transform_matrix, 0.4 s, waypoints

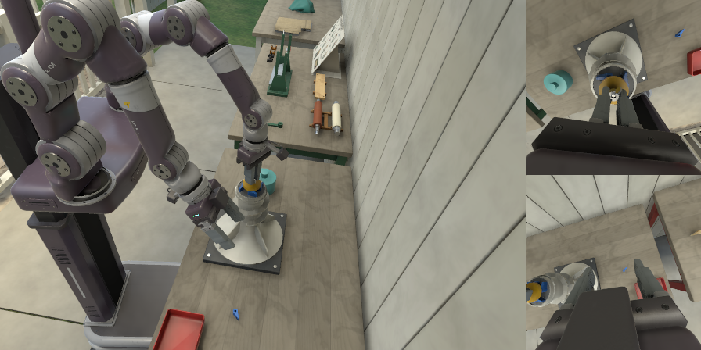R 408 -270 362, 59 -14 -79, -23 -97 -1, 73. L 456 -17 298, 0 0 -100, -65 -76 0, 17. Base. Camera 424 -764 988, 6 74 -67, 100 -1 8
right matrix: 0.771 -0.233 0.593 0.408 -0.189 -0.973 -0.136 -0.270 0.609 -0.008 -0.793 0.362; gripper: 0.073
left matrix: 0.758 -0.653 -0.001 0.456 -0.653 -0.758 0.005 -0.017 -0.004 -0.003 -1.000 0.298; gripper: 0.017
base: 0.000 0.000 0.000

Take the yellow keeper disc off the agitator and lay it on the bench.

right matrix: 0.799 -0.023 0.601 0.419 -0.024 -1.000 -0.005 -0.190 0.600 -0.010 -0.800 0.362
left matrix: 0.778 -0.623 0.086 0.456 -0.622 -0.782 -0.037 0.003 0.090 -0.025 -0.996 0.348; gripper: 0.000
